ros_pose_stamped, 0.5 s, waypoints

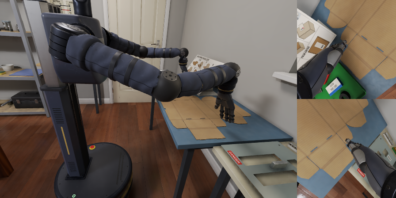R 645 -187 839, -47 -14 -87, 84 25 -49, 29, tips 58 103 74, 26 140 101, 4 154 102, -18 145 97, -39 121 88. L 618 293 839, -48 9 -87, -86 16 48, 28, tips 55 -104 74, 27 -140 101, 5 -154 102, -18 -145 97, -39 -121 88. Base. Camera 280 -711 1182, 10 89 -44, 100 -8 6
right_pose: {position: {x: 0.6445, y: -0.1869, z: 0.8386}, orientation: {x: -0.578, y: -0.777, z: 0.200, w: 0.151}}
right_gripper: {position: 0.0288}
right_thumb: {thumb_x: 0.0581, thumb_y: 0.1032, thumb_z: 0.0739}
right_index: {index_x: 0.0263, index_y: 0.1405, index_z: 0.1008}
right_middle: {middle_x: 0.0044, middle_y: 0.1536, middle_z: 0.1019}
right_ring: {ring_x: -0.0181, ring_y: 0.1450, ring_z: 0.0970}
right_little: {little_x: -0.0394, little_y: 0.1207, little_z: 0.0882}
left_pose: {position: {x: 0.6175, y: 0.2933, z: 0.8386}, orientation: {x: 0.618, y: -0.745, z: -0.192, w: 0.161}}
left_gripper: {position: 0.0283}
left_thumb: {thumb_x: 0.0553, thumb_y: -0.1037, thumb_z: 0.0744}
left_index: {index_x: 0.0265, index_y: -0.1403, index_z: 0.1009}
left_middle: {middle_x: 0.0046, middle_y: -0.1535, middle_z: 0.1021}
left_ring: {ring_x: -0.0181, ring_y: -0.1452, ring_z: 0.0974}
left_little: {little_x: -0.0394, little_y: -0.1210, little_z: 0.0878}
base: {forward: 0.0000, left: 0.0000, turn_left: 0.000}

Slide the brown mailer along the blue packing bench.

right_pose: {position: {x: 0.6484, y: -0.1853, z: 0.8338}, orientation: {x: -0.576, y: -0.778, z: 0.202, w: 0.148}}
right_gripper: {position: 0.0284}
right_thumb: {thumb_x: 0.0544, thumb_y: 0.1041, thumb_z: 0.0740}
right_index: {index_x: 0.0271, index_y: 0.1435, index_z: 0.0968}
right_middle: {middle_x: 0.0040, middle_y: 0.1532, middle_z: 0.1015}
right_little: {little_x: -0.0392, little_y: 0.1224, little_z: 0.0858}
left_pose: {position: {x: 0.6207, y: 0.2950, z: 0.8333}, orientation: {x: 0.617, y: -0.746, z: -0.193, w: 0.159}}
left_thumb: {thumb_x: 0.0548, thumb_y: -0.1038, thumb_z: 0.0746}
left_index: {index_x: 0.0266, index_y: -0.1425, index_z: 0.0974}
left_middle: {middle_x: 0.0048, middle_y: -0.1534, middle_z: 0.1022}
left_ring: {ring_x: -0.0173, ring_y: -0.1446, ring_z: 0.0980}
left_little: {little_x: -0.0392, little_y: -0.1224, little_z: 0.0858}
